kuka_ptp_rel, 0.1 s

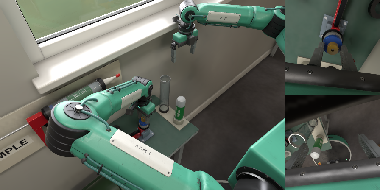R joints 107 27 -92 82 -76 97 -125, 648 -126 319, 0 0 -100, 0 -100 0, 110. L joints 114 33 -127 105 105 -63 165, 568 167 130, 1 0 -100, 98 21 0, 35. Torso joints 494. Base. Camera 98 443 844, 60 -36 -71, -55 -83 -5

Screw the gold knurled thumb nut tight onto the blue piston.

L: PTP_REL {A1 0.00, A2 -0.02, A3 0.02, A4 -0.03, A5 0.07, A6 -0.06, A7 0.09}
L: GRIP(16.5)
